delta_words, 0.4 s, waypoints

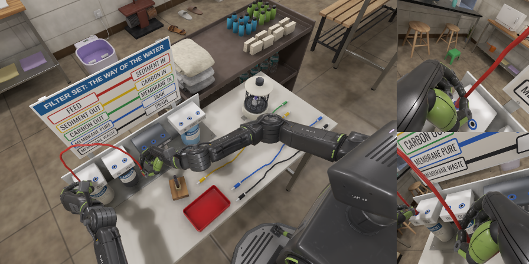R -248 747 377, -76 52 -39, -46 0 89, 0, tips 17 35 107, 19 50 108, 7 46 62, -10 43 56, -22 42 51. L -448 750 340, -18 50 85, 98 0 20, 0, tips 18 -35 107, 20 -50 108, 7 -45 62, -11 -44 56, -22 -42 51. Base. Camera 947, -6 82 57, 100 7 0

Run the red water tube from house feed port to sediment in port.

R left 2 down 1 away 1 tipaway 0 open 1t502514492i503487490m500500499r500500500l500500500 L left 1 up 6 away 1 tipnear 1t503476484i505521482r500500500l500500500 B500500500
